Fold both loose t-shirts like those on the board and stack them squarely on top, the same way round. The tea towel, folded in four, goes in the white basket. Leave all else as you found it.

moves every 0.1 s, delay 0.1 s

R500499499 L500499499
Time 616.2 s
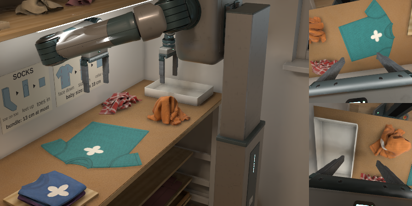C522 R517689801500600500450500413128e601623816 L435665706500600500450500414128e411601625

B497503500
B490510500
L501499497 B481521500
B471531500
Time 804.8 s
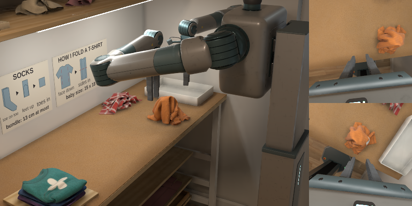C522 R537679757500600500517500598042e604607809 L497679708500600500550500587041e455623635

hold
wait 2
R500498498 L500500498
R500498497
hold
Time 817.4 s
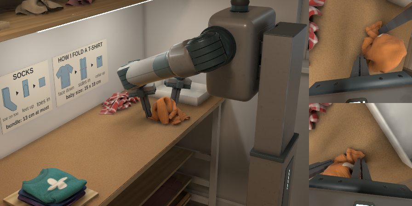C522 R521723774481598490595520524004e609622799 L492722756522597509596480482002e477639667

hold
R501501499
hold
R501502499
hold
hold
hold
hold
L501502499
R501501499
L500501499
R501502499
hold
hold
hold
hold
L501502499
R501501499
L500501499
R501502499
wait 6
R501494499500498499500 L499495496499498500500
R501486499501496499500 L497488494499496501500
R500477499502494499500 L494480491498494502500
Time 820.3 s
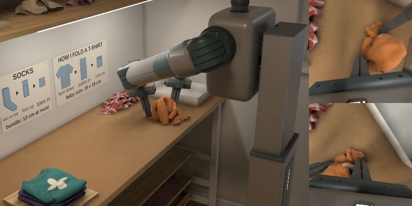C522 R521722774482598490595520525004e609622799 L491722756522597508596479483002e476639666

R500471498502493499500 L493474489498493502500
R500468497502492499500 L492471487497493502500
R500467497502492499500 L492470487497492502500
R500467497503492498500 L491470486497492502500
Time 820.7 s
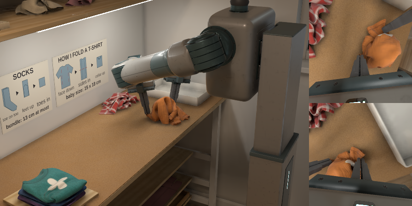C522 R521713773484598490592518534003e609618800 L489714753519598508598482491002e469634663

R499467497503491498500 L491470484497491503500
R499467496503490498500 L489470482497490503500
R499467495503489498500 L489470480496490503500
R499468494503488498500 L488470478496488502500
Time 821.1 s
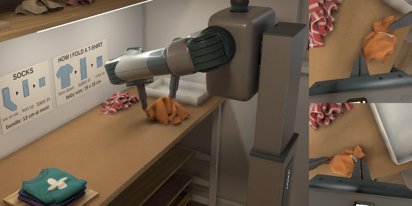C522 R520702773487599492588515544003e609614801 L485704748515599506599485502002e463629658

R498470492502485498500 L489471476497487502500
R498473489502483498500e488489503 L488472472497485503500
R498474486503481498500 L489474469497483503500
R499475482503481497500 L490474464497482503500
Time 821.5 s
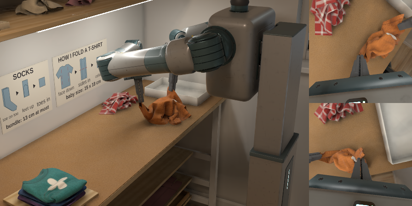C522 R519692770490599493580512559003e605611802 L481694740511599505598488518002e456624651

R499476478503480497500 L492475461497482502500
R499477475503480497500 L494475458497482502500
R499478473503480498500 L495476456497482502500
R500479471503480498500 L497477455497482503500
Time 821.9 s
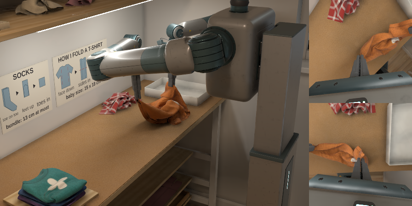C522 R519684763494600495564507577003e599609802 L478686727507600504592492539002e448621641

R500479471503480498500 L498478454497482503500
R501479470503479497500 L500479455497482503500
R501479470503480497500 L500480456497482502500
R501479471502480497500 L502481458497483502500
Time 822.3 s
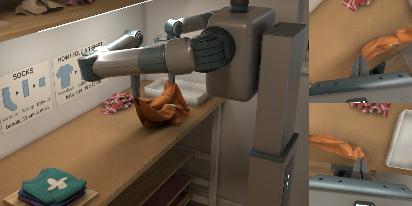C522 R519677754498600498544503590003e590607802 L478679712502600502581497558002e443618631

R502478473502482498500 L504482460497484502500
R503478474501485498500 L507483462498486501500
R504478474501488499500 L509485464499488501500
R505479475500490500500e481488498 L511486465499490500500e491487478
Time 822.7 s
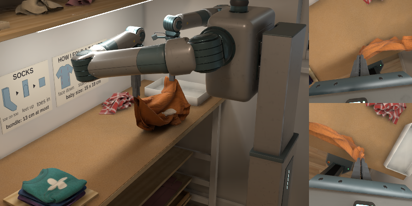C522 R520670745500600500524500597003e582604801 L479673699500600500569500572002e439615623

R505479475500491500500 L513486465499492500500e491482480
R505479477500492500500 L515487466499492499500e492483481
R506480477500492500500 L517489467499492499500e495490485
R506481478500492500500 L517490469500492500500
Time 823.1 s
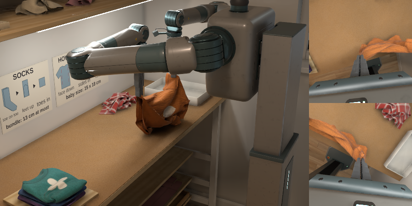C522 R521663737500600500514500599003e576600800 L484669687500600500562500579002e437610617

R506483478499493500500 L517490471500493500500
R506484480500493499500 L517491473500494500500
R507485481500494499500 L517492475499494499500
R506486483500494500500 L516493477499494499500
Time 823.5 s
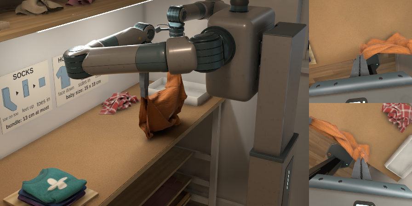C522 R523658731500600500505500600003e571597799 L489665678500600500555500584002e436609613

R506488485500495500500 L514494480499495500500
R504492490 L510496486500497500500
hold
hold
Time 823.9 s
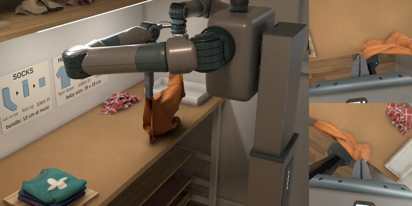C522 R525654726500600500500500600003e567595798 L493664672500600500550500586002e435608612

hold
hold
hold
hold
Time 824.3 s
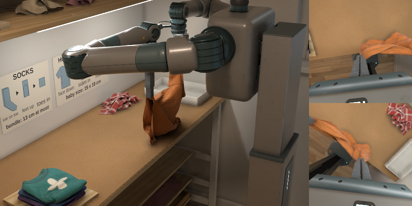C522 R525654726500600500500500600003e567595798 L494664672500600500550500586002e435608612

hold
hold
hold
hold
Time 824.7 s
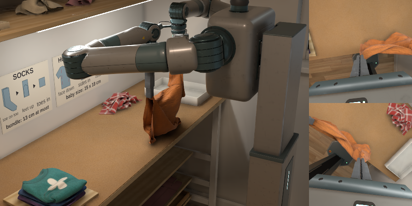C522 R525654726500600500500500600003e567595798 L494664672500600500550500586002e435608612

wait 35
B495505500
B488515500
B478526500
B470536500
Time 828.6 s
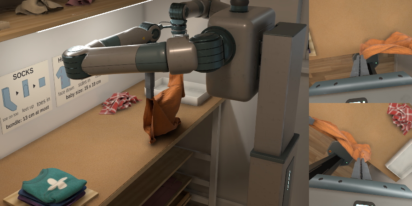C522 R526655723500600499500501600003e568595791 L494664669500600499550501586002e436608605

B464544501
B460549501
B458551501
B458550501
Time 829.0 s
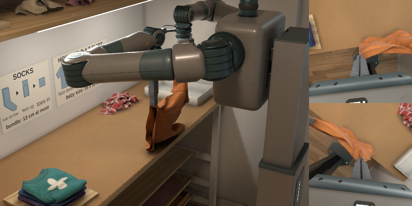C522 R530654698500600500500500600003e572595767 L498664643500600500550500586002e441608580

B461547501
B466541501
B472534500
B480524500
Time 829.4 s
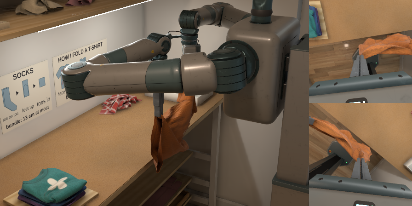C522 R534654674500600500500500600003e576595745 L503664619500600500550500587002e445608558

B489513500
R501500503499500500500
hold
hold
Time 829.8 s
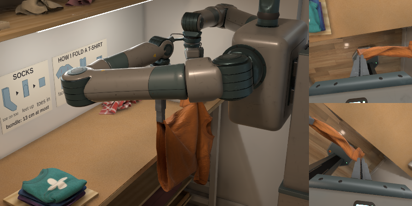C522 R535654668500600500500500600003e578595740 L504664613500600500550500587002e446609553

hold
hold
hold
hold
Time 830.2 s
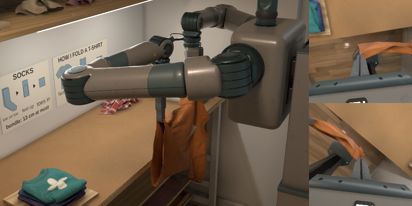C522 R535654668500600500500500600003e577595741 L504664614500600500550500587002e446608554

hold
hold
hold
hold
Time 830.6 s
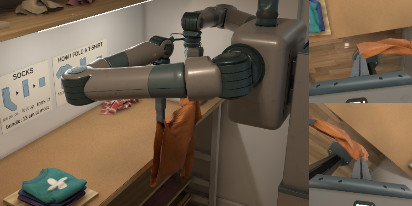C522 R535654668500600500500500600003e578595740 L504664614500600500550500587002e446608554

hold
hold
hold
hold
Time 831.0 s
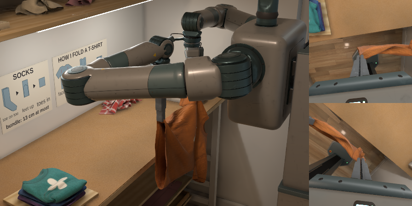C522 R535654668500600500500500600003e578595741 L504664614500600500550500587002e446608554

hold
hold
hold
hold
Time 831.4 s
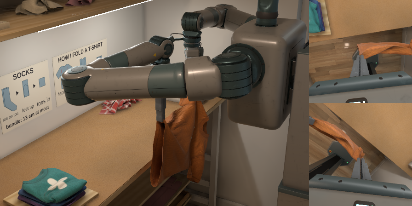C522 R535654668500600500500500600003e578595741 L504664614500600500550500587002e446608554

hold
hold
hold
hold
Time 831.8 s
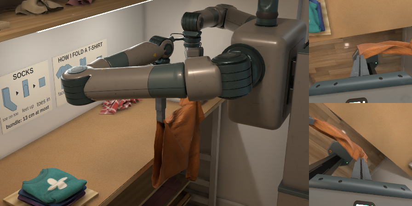C522 R535654668500600500500500600003e578595741 L504664614500600500550500587002e446608554

hold
hold
hold
hold
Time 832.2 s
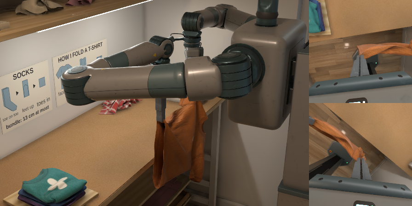C522 R535654668500600500500500600003e578595741 L504664614500600500550500587002e446608554

hold
hold
hold
hold
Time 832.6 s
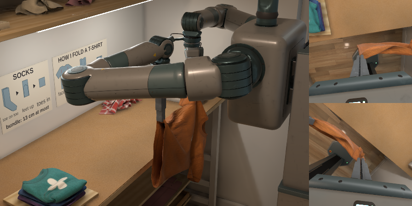C522 R535654668500600500500500600003e578595741 L504664614500600500550500587002e446608554

hold
hold
hold
hold
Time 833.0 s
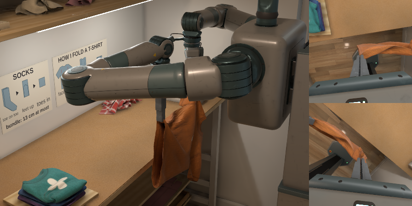C522 R535654668500600500500500600003e578595741 L504664614500600500550500587002e446608554

hold
hold
hold
hold
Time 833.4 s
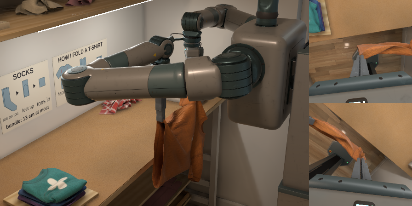C522 R535654668500600500500500600003e578595741 L504664614500600500550500587002e446608554

hold
hold
hold
hold
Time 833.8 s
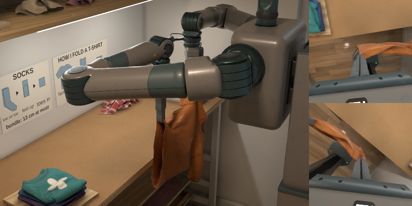C522 R535654668500600500500500600003e578595741 L504664614500600500550500587002e446608554

hold
hold
hold
hold
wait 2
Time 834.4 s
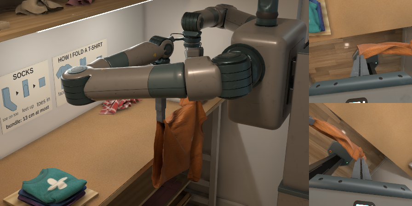C522 R535654668500600500500500600003e578595741 L504664614500600500550500587002e446608554

hold
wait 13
R497506500 L497507498
R492515502 L493516498
R487524504 L488526498
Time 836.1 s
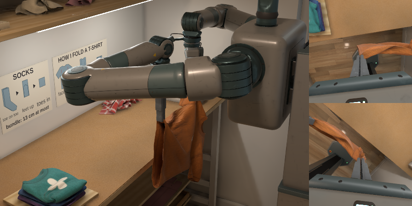C522 R534655669500600500500500600003e577596740 L503665614500600500550500587002e446610552

R483530505 L485531499
R481533506 L483535499
R481535507 L483537498
R481535507 L483537498
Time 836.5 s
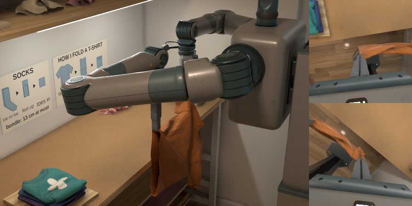C522 R529664670501600500500500600003e576602740 L499674614501600500550500587002e446616548

R482533506501501501500 L484535498
R484530506 L485531498
R486525504e497513498 L487526499
R491516503e497505498 L492516499
